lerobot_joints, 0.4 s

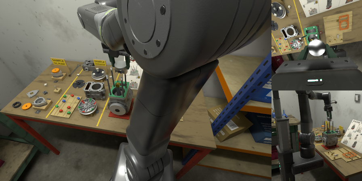R joints -39 4 94 -6 77 -132, 387 153 1175, 13 -3 -99, -13 -99 1, 59. Torso joints 474. Base. Head 9 46. Camera -90 13 1517, 69 10 -72, 15 -99 0
{"j1.pos": -39.2, "j2.pos": 3.9, "j3.pos": 93.7, "j4.pos": -6.1, "j5.pos": 77.4, "j6.pos": -132.4, "grip.pos": 54, "t1.pos": 474.3, "forward.pos": 0.0, "left.pos": 0.0, "turn_left.pos": 0.0, "pan.pos": 8.7, "tilt.pos": 45.8}

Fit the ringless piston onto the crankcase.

{"j1.pos": -42.2, "j2.pos": 8.7, "j3.pos": 98.6, "j4.pos": -5.9, "j5.pos": 67.4, "j6.pos": -134.9, "grip.pos": 50, "t1.pos": 474.4, "forward.pos": 0.0, "left.pos": 0.0, "turn_left.pos": 0.0, "pan.pos": 8.5, "tilt.pos": 45.7}
